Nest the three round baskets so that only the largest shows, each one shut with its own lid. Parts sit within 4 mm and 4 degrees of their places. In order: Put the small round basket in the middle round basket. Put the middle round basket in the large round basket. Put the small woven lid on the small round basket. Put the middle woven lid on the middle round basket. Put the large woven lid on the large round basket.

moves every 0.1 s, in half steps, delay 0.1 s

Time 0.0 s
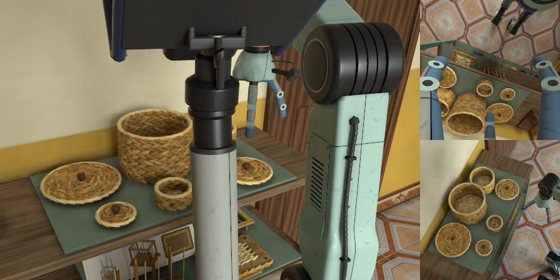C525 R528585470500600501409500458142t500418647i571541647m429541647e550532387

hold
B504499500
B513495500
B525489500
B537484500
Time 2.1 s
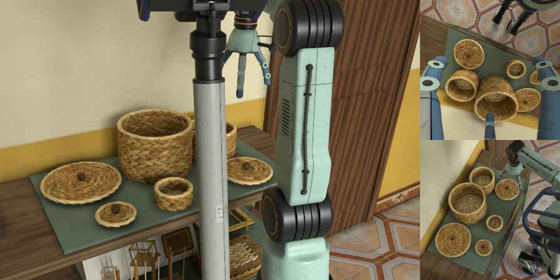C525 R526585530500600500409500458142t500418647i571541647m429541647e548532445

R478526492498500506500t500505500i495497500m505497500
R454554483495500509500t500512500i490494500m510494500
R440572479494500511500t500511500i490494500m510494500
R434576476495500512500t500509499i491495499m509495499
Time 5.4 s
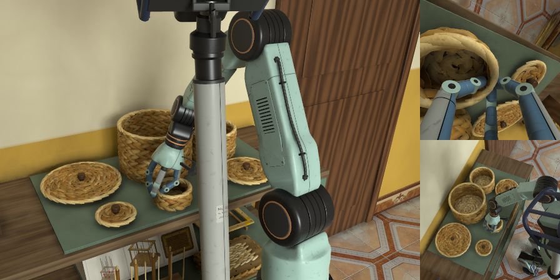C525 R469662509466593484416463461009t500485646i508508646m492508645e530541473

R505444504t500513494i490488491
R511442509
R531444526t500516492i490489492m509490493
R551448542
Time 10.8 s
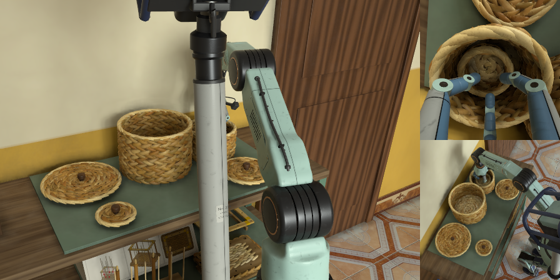C525 R508650593500600500409500458037t500473647i523514647m477513646e531571511

R503502503t500472500i525514500m475514500
R502502501t500466500i530517500m470517500
hold
R498502499t500488499m488507499
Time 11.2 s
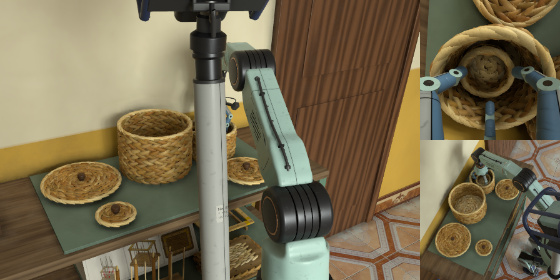C525 R509650594500600500409500458093t500444647i547527648m453527647e531571511

R500504500t500496499
R500500500t500496499i505503499m494504499
R504478501t500494499i506503499m493505499
R509450505t500492498i507504498m493506498
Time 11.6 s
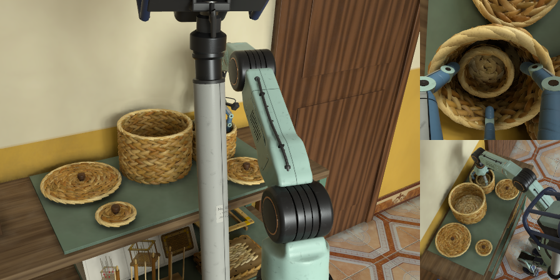C525 R509650594500600500409500458109t500437647i555531648m445530648e531571511

R519420505t500492498i507505498m492507498
R526404506t500491497i508506497m491507497
R524396502t500490498m490508497
R518392497t500489498i509507497m490509497
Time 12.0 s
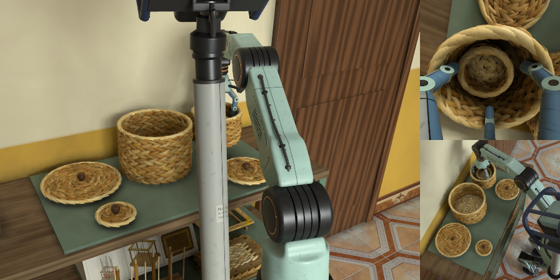C525 R513632595500600500409500458110t500437647i555531648m445530648e534569510

R507396488t500487497i510508496m489510496
R497402482t500487497i511509496m488510496
R482418478t500486497m488511495
R466436472t500484497i512510496m487512495
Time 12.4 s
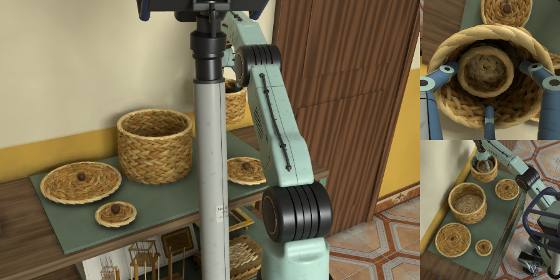C525 R514613592500600500409500458110t500436647i555530647m445530648e535568510

R443458463t500483497i513511496m486513495
R421472455t500483496i513512496m485514495
R409486450t500483495i514513495m484514494
R403494451t500483494m484515493
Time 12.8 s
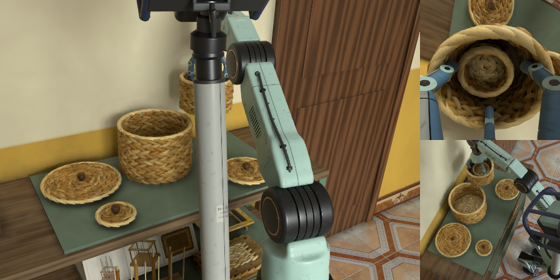C525 R500602583500600500409500458112t500434648i556531648m445530648e530565506

R402500452t500482494i515513494
R402504455t500480494i515514494m483516492
R403510454t500479494i516514494
R405512455t500479493i516515493m482517491
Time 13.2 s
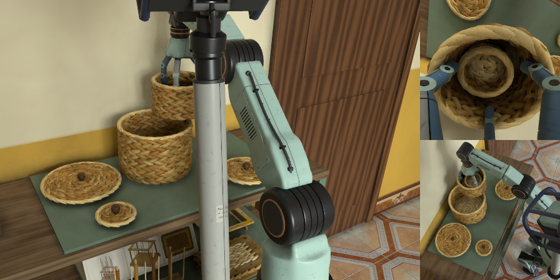C525 R481602574500600500409500458112t500435648i556531648m445530648e521563500

R420514462t500478493i517515493m481518491
R439514470t500478492i517516492m480518491
R469508484t500477492m479519491
R491500495500500500500t500476492i518517492m479520491
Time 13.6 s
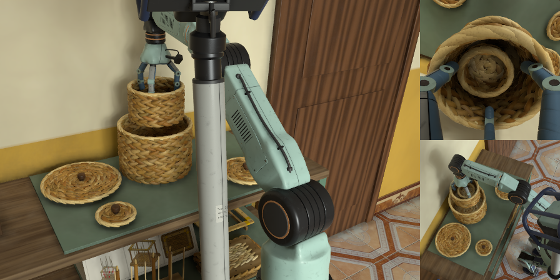C525 R463606565500600500409500458111t500435647i556531648m445530647e513565497

R500498500t500475492m478520490
Ri519518491m478521489
Rt500474491i520518491m478521489
R500506500m477522489
R498538499i521519490m477522488
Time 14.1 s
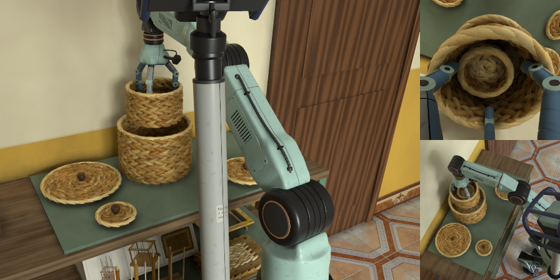C525 R463606565500600500409500459112t500435647i556531648m444531648e512565497

R496574499t500473491m476523488
R497596497t500472490i521519489m476523487
R498602499i522519489
R501592498t500472490i522519489m476524487
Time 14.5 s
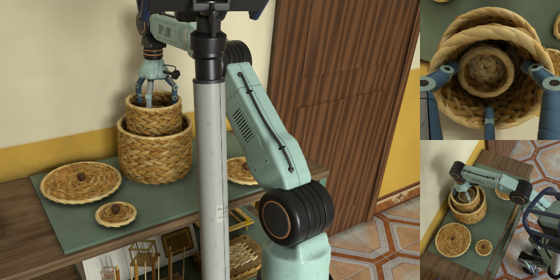C525 R462620565500600500409500458113t500435647i556532648m444531648e514563496

R503572500t500471489i523519488m475523486
R501538498m474523486
R500512500i523520488m474524485
R500498500i524520488
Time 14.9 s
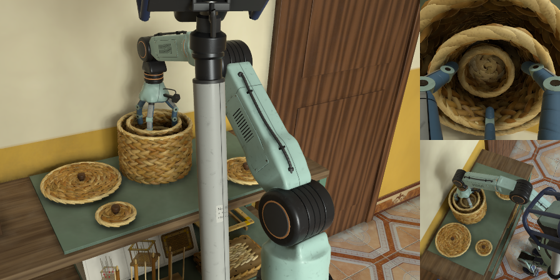C525 R462636565500600500409500459114t500435647i556532647m444532648e514563496

Rt500470489m473524485
Ri525520487m473524484
R503516500t500470488
R506540499i525521487m472525484
R506552499m471525484
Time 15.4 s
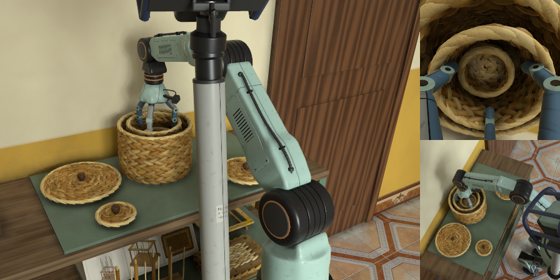C525 R462637565500600500409500459114t500435647i557533647m444532648e514563496

R504548498t500469489i526521486m471525483
R501534498m471525483
R500522500i527521486
R500510500m470526482
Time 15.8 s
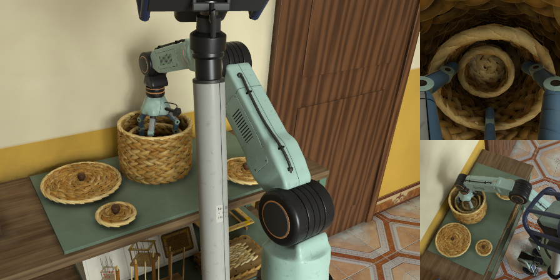C525 R463647565500600500409500458114t500436646i556533647m444532648e513564497

Rt500468489
hold
Ri528521485m469525481
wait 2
Rt500499499i508507496m490509495
R500500500t500514500i495497499m505498499
Rt500514500i492495499m508495499
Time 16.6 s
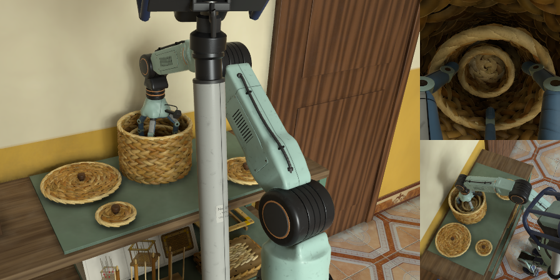C525 R463648565500600500409500458112t500437647i556533647m445533647e513564497

R498494499t500508500i491493500m509493500
R500470500i490493500m510493500
R500442500t500501500i490493500m510493500
R497420495t500503500i490494500m510493500
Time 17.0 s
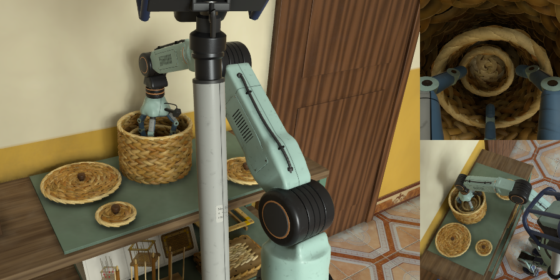C525 R463645565500600500409500459088t500449647i546527647m455527646e514564497

R493410484t500506500i490494500m510494500
R491418464t500511500i490494500m510494500
R488434446t500512500i496498500m504498500
R483454423t500511500i496498500m504498500
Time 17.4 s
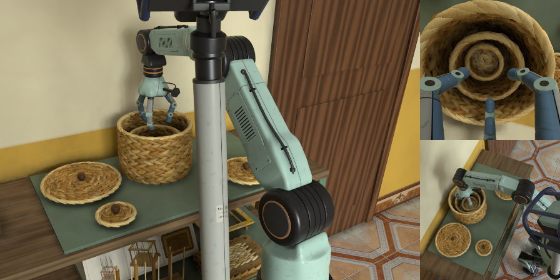C525 R462627561500600501409500459065t500456647i534519647m467519647e515559492

R479470407t500505500i497498500m503499500
R477488396t500505498i492496498m507496498
R478502391t500515495i480488493m520488493
R477518393t500505499i495497499m505497499
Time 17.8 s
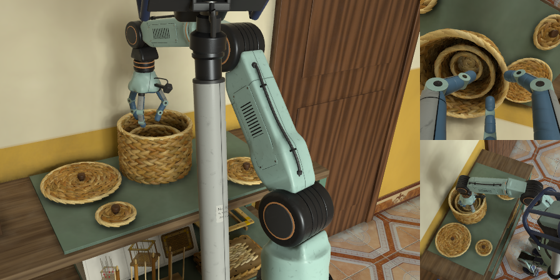C525 R458620542500600501409500459050t500466646i529516646m472517646e519549480

R476532397t500496502i506503502m494503502
R476548407
R475562411m493504502
R475568417
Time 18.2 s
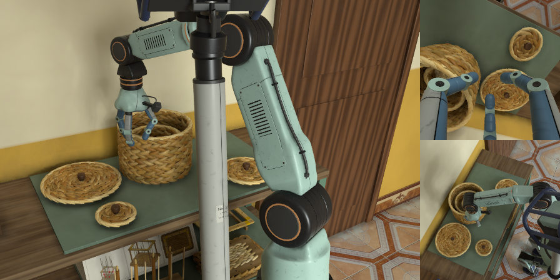C525 R453627519500600501409500459045t500468646i526515646m474515646e521543471

R477572421
R477576421
R479572425
R481562438
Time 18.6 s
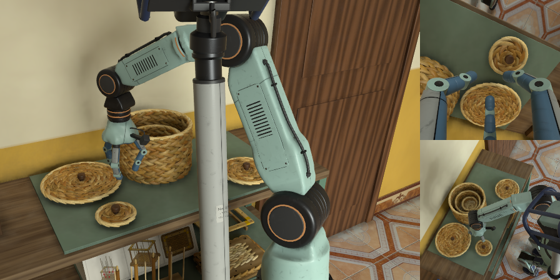C525 R448641504500600501409501459049t500467647i528516646m471516647e518543467

R486550452
R492528472
hold
hold
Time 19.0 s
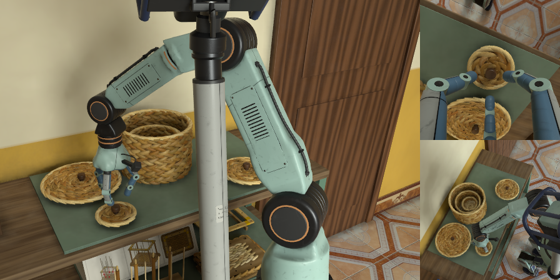C525 R444654491500600500409500459049t500467647i528516646m471516647e513545466

hold
R500518500t500512500i490495500m510494500
R501536498
R501542498t500513500i490494500m511494500
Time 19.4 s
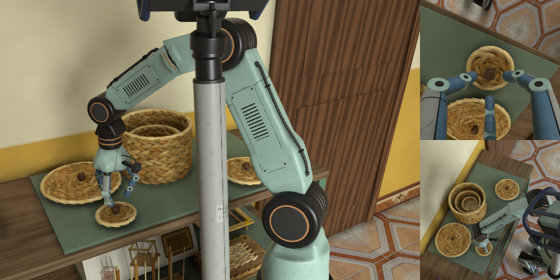C525 R444655491500600500409500459045t500470647i527515646m473515647e513545467

R500536500t500506500i491495500m505497500
R500522500t500505500i496498500m505497500
R500510500t500501500i498499500m502499500
Rt500507497i493496496m508496496
